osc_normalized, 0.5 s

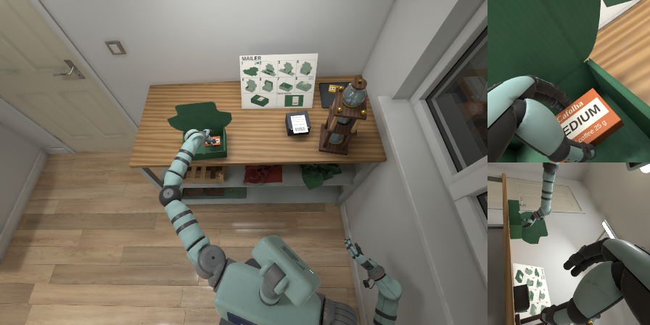R 386 -276 909, 82 44 -37, -9 74 67, 54, tips 13 6 105, 18 72 105, 3 73 105. L 680 501 922, 8 -19 -98, -92 -40 1, 51, tips 12 -7 104, 18 -70 105, 3 -71 105. Base. Camera 95 18 2001, 42 22 -88, 34 -94 -8

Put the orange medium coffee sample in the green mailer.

[0.000, 0.000, 0.000, 0.000, 0.000, 0.000, -0.35, 0.000, 0.000, 0.000, 0.000, 0.000, 0.000, 0.000, 0.000, 0.000, -0.002, 0.007, -0.269, -0.005, -0.007, -0.002, 0.10, 0.000, 0.000, 0.000, 0.000, 0.000, 0.000, 0.000, 0.000, 0.000, 0.000, 0.000, 0.000]
